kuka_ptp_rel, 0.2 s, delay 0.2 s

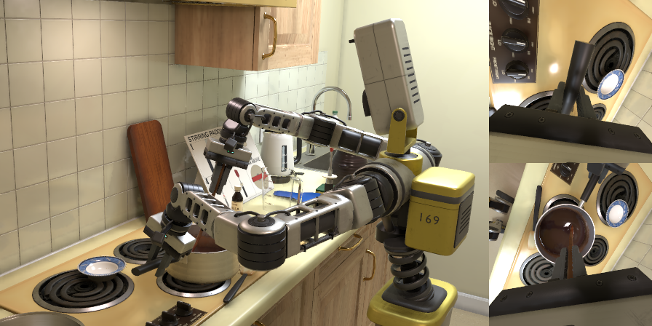R joints 103 -17 -77 57 -93 90 -60, 449 191 239, 20 20 -96, 68 67 29, 9. L joints 67 80 -68 109 -108 70 123, 465 404 93, 42 4 -91, 91 3 42, 23. Torso joints 466. Base. Camera -375 1341 673, 52 -81 -25, -83 -55 4

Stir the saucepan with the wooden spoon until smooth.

R: PTP_REL {A1 0.05, A2 3.09, A3 0.43, A4 6.01, A5 1.67, A6 2.42, A7 3.13}
R: GRIP(0.0)
L: GRIP(17.3)
